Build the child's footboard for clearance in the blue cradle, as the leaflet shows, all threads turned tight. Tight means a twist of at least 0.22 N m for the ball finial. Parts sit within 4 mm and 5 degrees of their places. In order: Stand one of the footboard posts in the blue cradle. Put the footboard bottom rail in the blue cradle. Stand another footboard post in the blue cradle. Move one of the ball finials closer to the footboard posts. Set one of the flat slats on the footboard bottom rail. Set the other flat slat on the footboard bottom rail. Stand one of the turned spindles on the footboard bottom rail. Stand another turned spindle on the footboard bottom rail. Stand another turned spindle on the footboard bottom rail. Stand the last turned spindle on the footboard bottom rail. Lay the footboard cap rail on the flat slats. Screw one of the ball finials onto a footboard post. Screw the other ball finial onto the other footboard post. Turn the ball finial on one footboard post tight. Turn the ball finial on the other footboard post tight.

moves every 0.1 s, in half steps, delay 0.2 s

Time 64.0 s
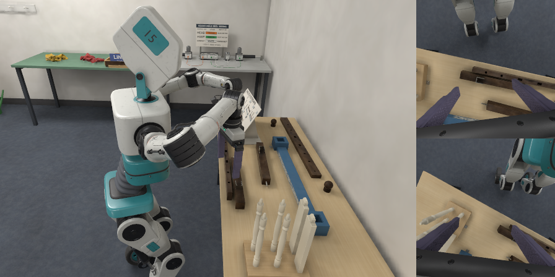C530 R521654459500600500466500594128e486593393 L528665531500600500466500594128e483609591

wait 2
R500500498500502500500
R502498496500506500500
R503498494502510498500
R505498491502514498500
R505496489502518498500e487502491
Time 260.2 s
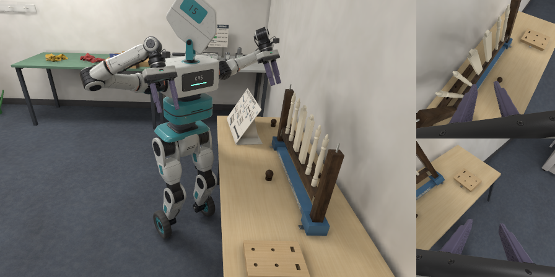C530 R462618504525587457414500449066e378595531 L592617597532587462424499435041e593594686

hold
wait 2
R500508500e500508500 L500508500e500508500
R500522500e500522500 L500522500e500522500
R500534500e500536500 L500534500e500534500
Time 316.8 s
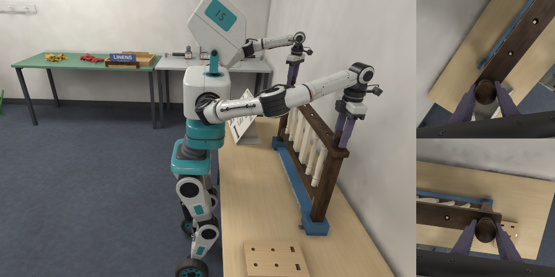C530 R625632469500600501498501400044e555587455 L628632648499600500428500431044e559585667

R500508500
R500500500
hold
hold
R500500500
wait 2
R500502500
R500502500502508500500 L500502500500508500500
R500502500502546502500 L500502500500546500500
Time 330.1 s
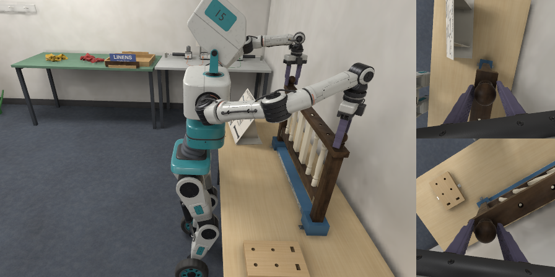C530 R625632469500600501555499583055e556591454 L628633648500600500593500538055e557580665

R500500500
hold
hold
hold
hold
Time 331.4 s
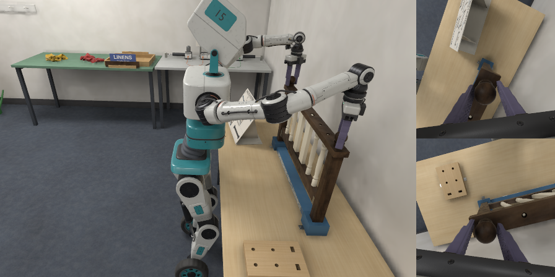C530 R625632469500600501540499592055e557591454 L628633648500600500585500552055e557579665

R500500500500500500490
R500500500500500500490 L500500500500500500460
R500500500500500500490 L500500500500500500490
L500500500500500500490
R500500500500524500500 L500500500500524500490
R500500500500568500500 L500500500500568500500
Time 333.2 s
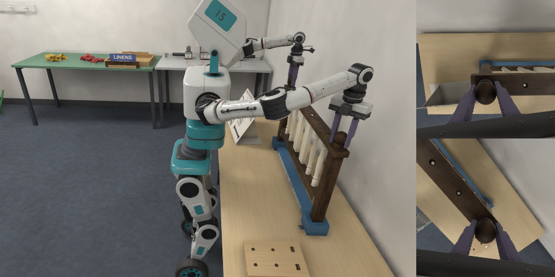C530 R626633469501600500558499419044e555588454 L628633648500600500502500400044e558584667

R498498502502606502500 L500500500498608500500
R500498502502606500500 L500500498500608500500
R500498502502608500500 L500500498500608500500
R500498502502608500500e494490500 L500500500500608500500e502500498
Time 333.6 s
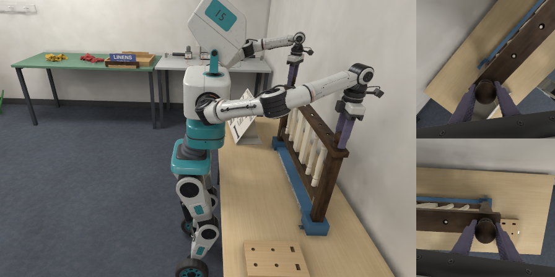C530 R625633469499600500479500402044e555587455 L628633648500600500427500431044e559586668

R500498502500608500500 L500500500500608500500
R500498502500608500500 L500500500500608500500
R500498500500608500500 L500498500500608502500
R500498500500608500500 L500498500500608502500
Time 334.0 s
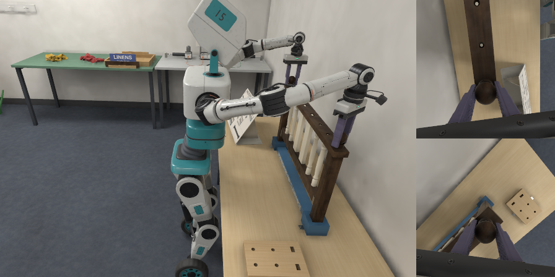C530 R625633469499600501414500450044e555586455 L628633648500600500400500508044e559587668

R498498500500604500500 L498498500500602500500
R498498500500598500500 L498498500500592500500
R500498500500572502500e498488506 L500498500500566500500
R500498500500534502500 L500498500500530500500
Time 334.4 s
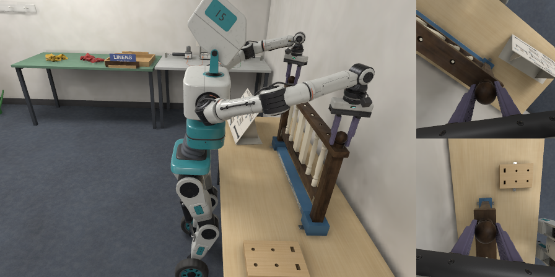C530 R625633469500600501404500529044e554585455 L628633648500600500437500578044e560589668

L500498500500508500500
hold
hold
hold
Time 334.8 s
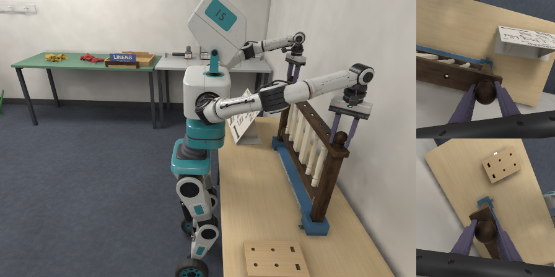C530 R626633469500600501419500559044e554583456 L629633648500600500464500593044e560589668

hold
R498496500
hold
hold
R498496500500500500511 L498496500500500500511
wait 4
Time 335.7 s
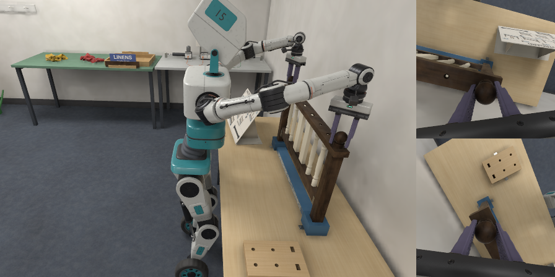C530 R625633469500600501419500559052e553583455 L628633648500600500464500593044e560589668

hold
L500500500
hold
R500500500500476500500 L500502500500476500500
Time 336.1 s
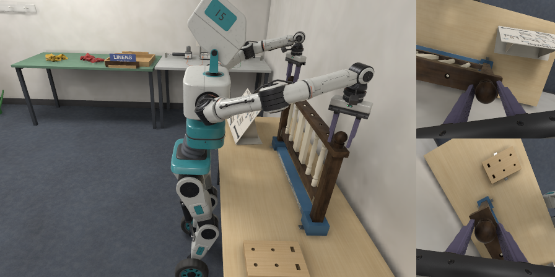C530 R625632469500600501419500559055e554583456 L628632648500600500464500593055e560589668

R500500500500432500500 L500500500500432500500e498494498
R500500500500402500500 L500500500500404500500
R500500500500394498500 L500500500500396500500
R500500500500394498500 L500500500500394500500
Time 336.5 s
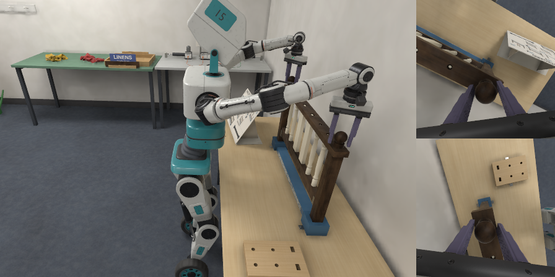C530 R625632469500600501404500528055e554584456 L628632648500600500434500576055e560588668

R500500500500394500500 L500500500500394500500e496490498
R500500500500394500500 L500500500500394500500
R500500502500394498500 L500500500500394500500
R500500500500394498500 L500500500500394500500
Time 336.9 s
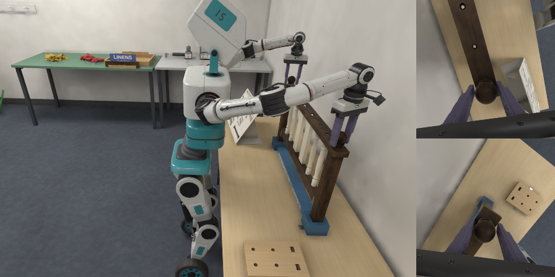C530 R625632469500600501414500449055e555586455 L628633648500600500400500504055e560587668

R500500500500394500500 L500498498500396500500
R500502500500394500500e500500500 L500500498500396500500
R500500500500394498500 L500500500500394500500
R500498500500394498500 L500500502500394500500e494488498
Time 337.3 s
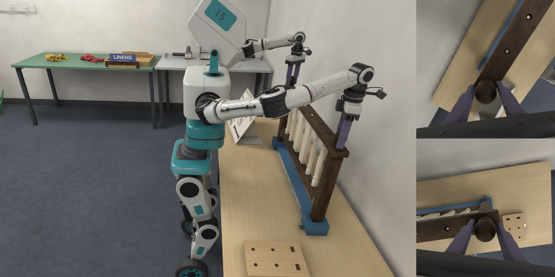C530 R625632469500600501479501402055e555587455 L628632648499600500428499430055e559586667

R500500500500394500500 L500500500502394500500
R500500500502394500500 L500500500502394500500
R500500500502394500500 L500500500500396500500
R500500498500394500500 L500500500500396500500
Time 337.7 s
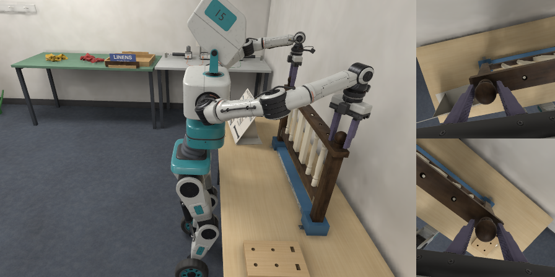C530 R625632470500600501557500418055e555588454 L628632648499600500502500400055e559584667

R500500500500394498500 L500500500500394500500
R500500500500394498500 L500500500502394500500
R500500500500394500500e500498502 L500500500502394500500e494486494
R500500500500394500500 L500498500500394500500
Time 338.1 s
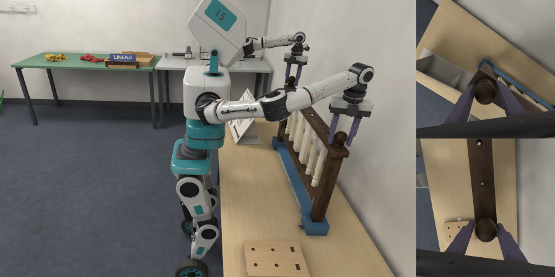C530 R625632469500600501599500486055e556590454 L628633648499600500574500433055e558583666

R500500500500394498500 L500500500500394500500
R500502500500394500500 L500500500500396500500
R500500500500394500500 L500500498500396500500
R500500500500418500500 L500500500500418500500
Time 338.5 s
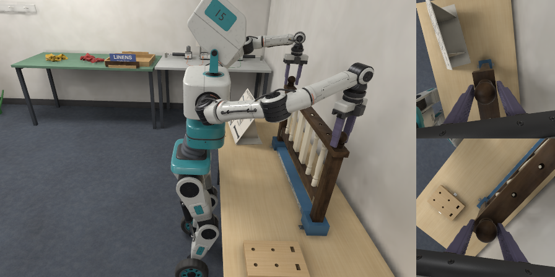C530 R625632469500600501578499563055e556590454 L628633648499600500600501508055e557580665

R500500500500462500500 L500500500500462500500
hold
R500500500500500500500
hold
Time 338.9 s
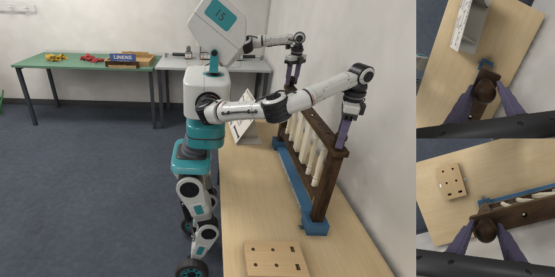C530 R625632469500600501540499592055e557591454 L628633648500600500585500553055e557579665

hold
hold
R500502500 L500502500
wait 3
R500500500500500500460 L500500500500500500460
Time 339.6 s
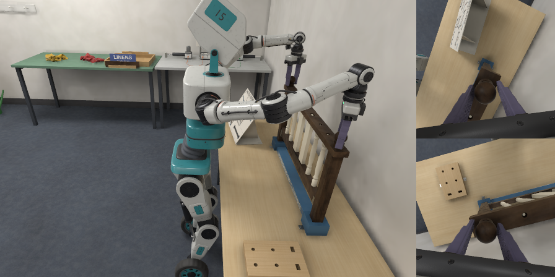C530 R625632469500600501540499591055e557591454 L628633648500600500585500552055e557579665

R500500500500500500460 L500500500500500500460
R500500500500500500460 L500500500500500500460
L500500500500500500460
R500500500500500500460 L500500500500500500490
R500500500500500500490 L500500500500500500490
R500500500500524500490 L500500500500524500490
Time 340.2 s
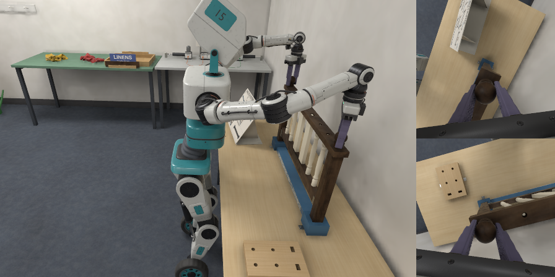C530 R625632469500600501540499591044e557591454 L628633648500600500585501552044e557579665

R500500500500568500490 L500500500500568500500
R500500500500598500500 L500500500500598500500e502504500
R500500500500606502500e496490502 L500500500500606500500
R500500498500608502500 L500500500500608500500
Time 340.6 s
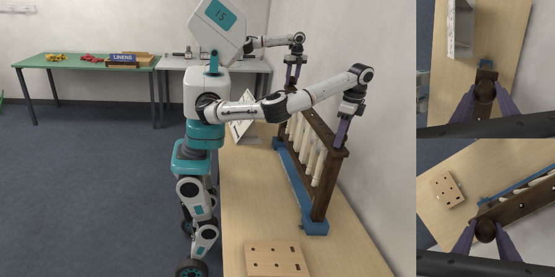C530 R625632469500600501569499572044e556591454 L628633648499600500598501520044e557580665

R500500498498608502500 L500500500500608500500
R498500498498608502500 L500500500500608500500
R498500498500608502500 L500500500500608500500
R498500500500608504500 L500500500500608500500
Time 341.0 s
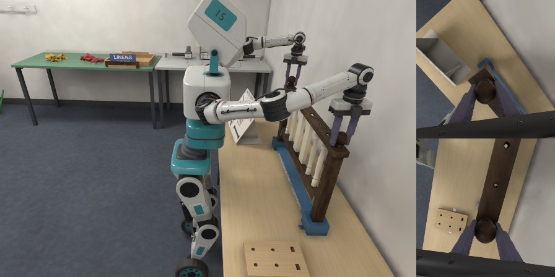C530 R626632469501600501600499498044e556590454 L628633648499600500581501441044e558582666

R498500500500608504500 L500500500498606500500
R498500500502592504500e498490506 L500500500498590500500
R498500500502562502500 L500500498500562500500e500498498
R498500502502542502500 L500500500500542500500
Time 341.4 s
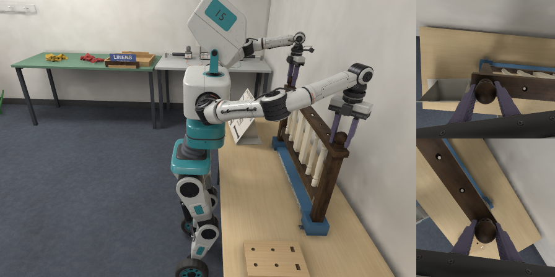C530 R626633469501600500567499426044e556589454 L628633648499600500514500401044e559584667

R498498500502536502500 L502500500498536500500
R498498500502534502500 L502500498498536500500
R498498500502536502500 L500500498500536500500
R498498502502552502500 L500500498498552500500
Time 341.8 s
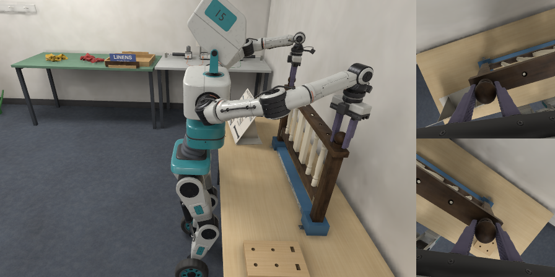C530 R626633469501600500538499408044e555588454 L628633648499600500479500402044e559584667

R498498502502580502500 L500500500498582500500
R500498502504600502500 L500500498498602500500
R500498502502608500500 L500500498498606500500
R500498502502608500500 L500498498498606500500
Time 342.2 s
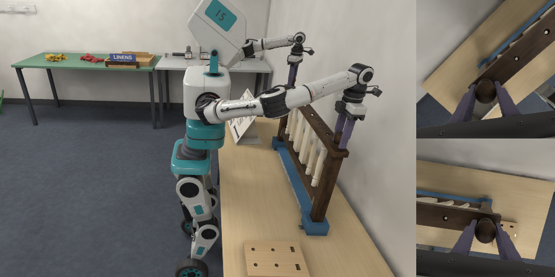C530 R625633469500600500489499401044e555587455 L629633648500600501434500425044e559585667

R500498502502608500500 L498498498498608500500e498500502
R500498502502590500500 L498498500498592502500
R498498502502560498500 L500498500500562502500
R500498500500542498500e494492498 L500498500500542502500
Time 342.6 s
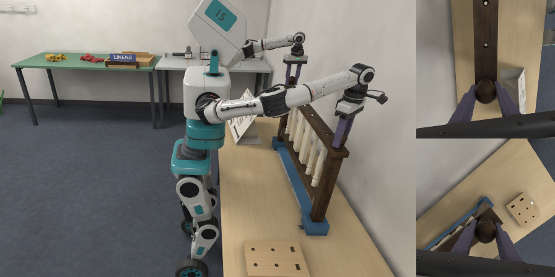C530 R625633469499600500420500440044e555587455 L629633648500600500400500496044e559587668

R500498500500536500500 L498498500500536500500
R500498500500536500500 L498498500500536500500
R498498500500536498500 L498498500500534500500
R500498500500552500500 L498498500500550500500
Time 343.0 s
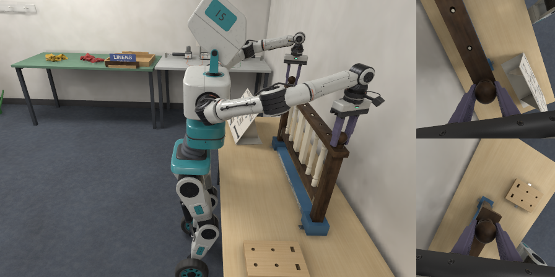C530 R625633469499600501405500470044e555585455 L629633648500600500405500530044e559587668

R500498500500582500500 L498498500500582502500
R500498500500596500500 L500498500500596502500
R498498500500594500500 L498498500500592500500
R498498500500572500500 L498498500500566500500
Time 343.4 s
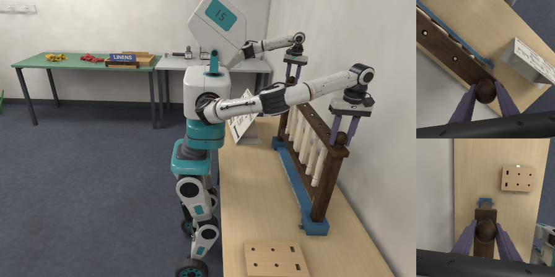C530 R625633469500600501402500520044e554585455 L629633648500600500431500572044e560588668

R500498500500534500500 L500498500500530500500
hold
hold
R498498500
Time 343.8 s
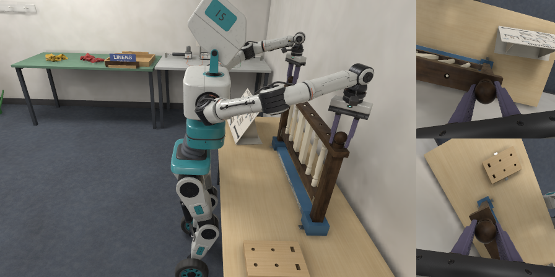C530 R625633469500600501419500558044e554584455 L629633648500600500464500593044e560589668

hold
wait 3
R500496500
L498496500
R498496500
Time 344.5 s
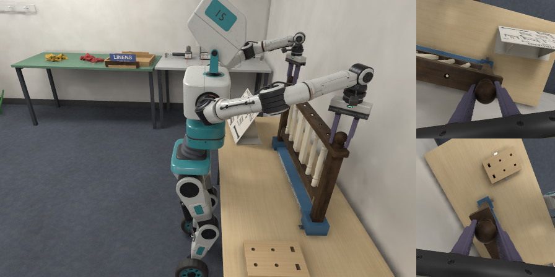C530 R625633469500600501419500558044e554584455 L629633648500600500464500593044e560589668

hold
hold
R500496500500500500511 L500496500500500500511
hold
R498496500
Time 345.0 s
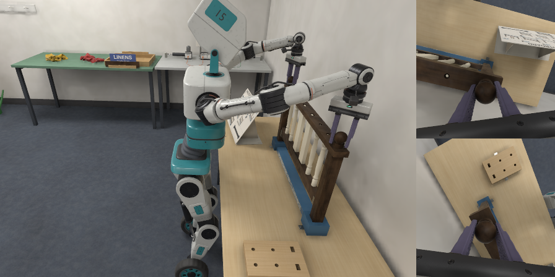C530 R625633469500600501419500558044e554584455 L628633648500600500464500593044e560589668

hold
hold
hold
R500502500500492502500e498496504 L500502500500492500500
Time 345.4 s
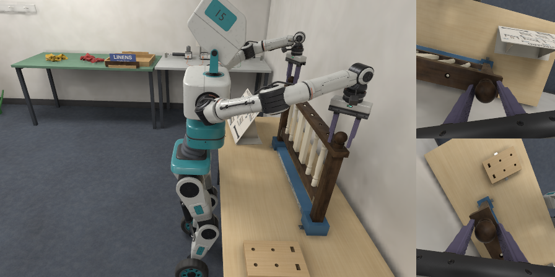C530 R625632469501600501419500558055e554584455 L628632648500600500464500593055e560589668

R500502500500454500500e498496502 L498500500500454500500
R500500500500414500500 L500500502500414500500e498490498
R500500500500398500500 L500500500500398500500
R500502500500394498500 L500500498500396500500
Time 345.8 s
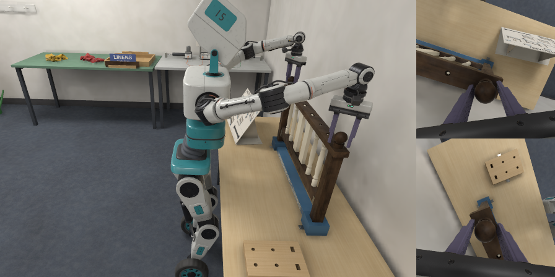C530 R625632469500600501411500545055e554583456 L628632648500600500450500586055e560589668

R500500500500394498500 L500500500500396500500
R500498498500394500500 L500500500500394500500
R500500500500394500500 L500500500500394500500
R500502500500394498500 L500500500500394500500e494488498
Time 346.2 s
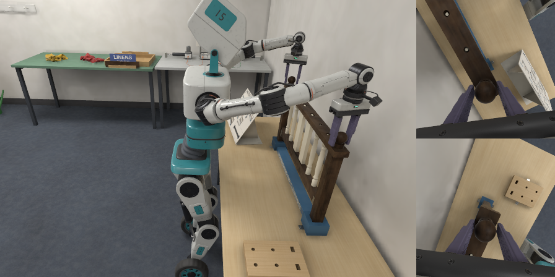C530 R625632469500600501406500467055e554585455 L628633648500600500403500525055e560588668

R500500500500394498500 L500500500500394500500
R500500500500392500500 L500498500500396500500
R500500500500392500500 L500500500500396500500
R500500500502394498500e500500498 L500500500500394500500
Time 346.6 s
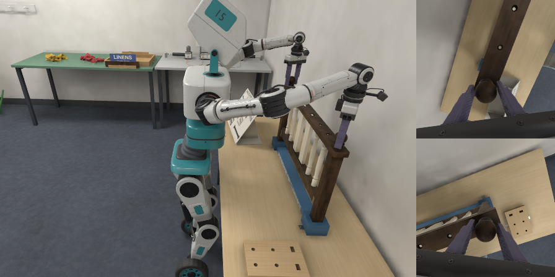C530 R625632469500600501460501408055e555587455 L628633648500600500416500446055e559586667

R500500500502394498500 L500500500500394500500
R500498500500394498500 L500500500500394500500
R500500500500394500500 L500500500502394500500e496486496
R500500500500394500500 L500500500502396500500
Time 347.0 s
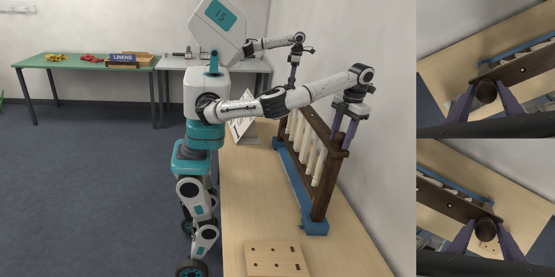C530 R625632469500600501540501409055e555588454 L628633648499600500482500402055e559585667

R500500500500394500500 L500498498500396500500
R500500500500394500500 L500500500500394500500
R500500500500394498500 L500500502500394500500
R500500500500394498500 L500500500500396500500
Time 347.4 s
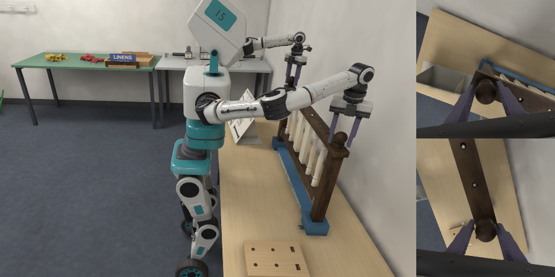C530 R625632469500600501594501467055e556589454 L628632648499600500559500419055e558583666

R500500500500394500500 L500500500500394500500e496488494
R500500500500394500500e500498502 L500500500502394500500
R500500500500394500500 L500500500502396500500
R500500500500402498500 L500500498500402500500
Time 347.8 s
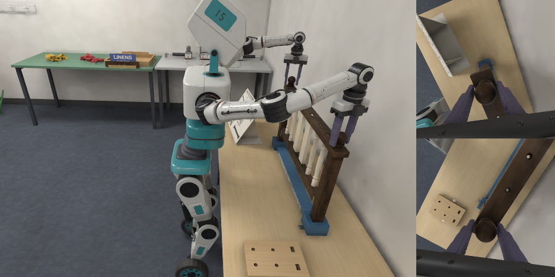C530 R625632469500600501588500547055e556591454 L628633648500600500599500487055e557581666

R500502500500440500500 L500500500500440500500
R500500500500480500500 L500500502500480500500
hold
R500500500500500500500
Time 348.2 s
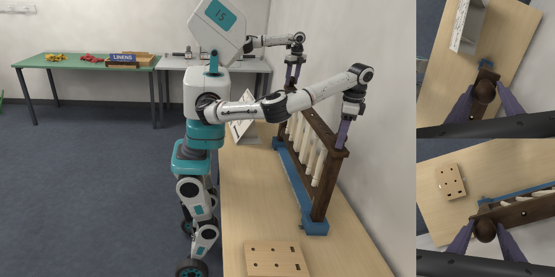C530 R625632469500600501541499591055e556591454 L628633648500600500586500551055e557579665

hold
hold
L500500500
hold
R500502500 L500502498
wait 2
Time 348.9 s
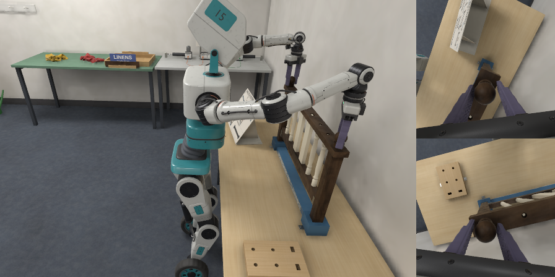C530 R625632469500600501539499592055e557591454 L628633648500600500585500552055e557579665

hold
R500500500500500500460 L500500502500500500460
R500500500500500500460 L500500502500500500460
R500500500500500500460 L500500500500500500460
R500500500500500500460
R500500500500500500490 L500500500500500500460
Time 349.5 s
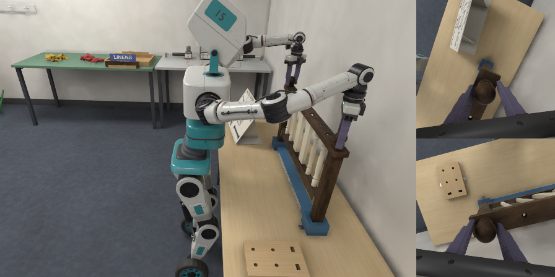C530 R625633469500600501539499592045e557591454 L628633648500600500585500552055e557579665

R500500500500500500490 L500500500500500500490
R500500500500524500490 L500500500500524500490
R500500500500568500500 L502500500500568500490
R500500500500598502500 L502500500500598500500
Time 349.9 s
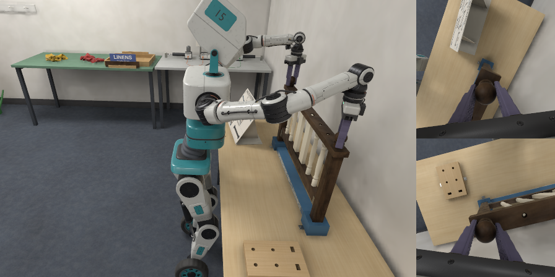C530 R625633469500600501542499591044e557591454 L628633648500600500587500550044e557579665

R500500500500608502500 L500500500500606500500
R500500500500608502500e496490502 L500500500500608500500
R498500498500608502500 L500500500500608500500
R498500500500608502500 L500500500498608500500
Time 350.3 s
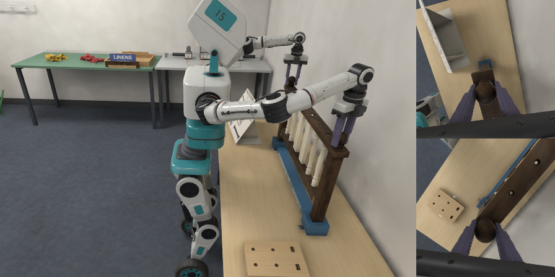C530 R626633470500600501592499539044e556591454 L628633648500600500598501479044e558581666

R498498500500608504500 L500500500498608500500e502504502
R498498500500608504500 L500500500500608500500
R498498500500608504500 L500498500500608500500
R498498500502608504500 L500498500498608500500
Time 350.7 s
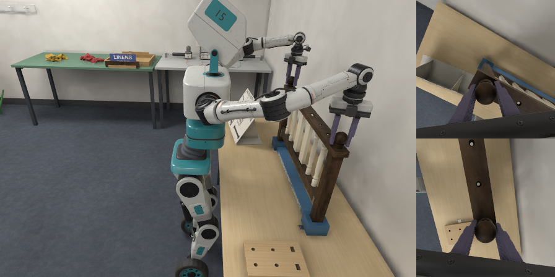C530 R626633469501600501591499459044e555589454 L628633648499600500550501414044e558583666

R498498500502608502500 L500498500498608500500
R496498500502608502500e498490504 L498498498500608500500
R498498502502608502500 L498498498500606500500
R498498502502606502500 L500498500498608500500e502502500
